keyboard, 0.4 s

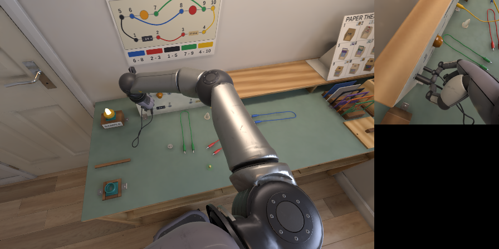R -204 554 479, -55 78 30, 82 56 5, 0, tips 15 28 91, 21 43 93, 5 38 52, -9 36 47. Base. Head -28 56. Camera 686, 0 83 56, 100 0 0

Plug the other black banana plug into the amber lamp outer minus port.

> z6 thumb -1 -12 3 index -3 17 4 middle 0 -1 7 ring 0 -1 5
